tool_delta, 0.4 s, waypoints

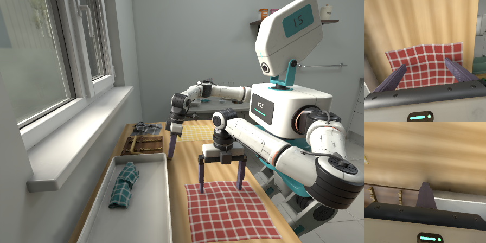R -62 457 804, -19 98 -3, 10 -1 -100, 0. L 130 461 572, 0 100 0, 100 0 10, 126. Base. Camera 485, -1 34 94, 100 1 0

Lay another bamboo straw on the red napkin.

R528500496501503500502 L500500500500500500500 B500500500
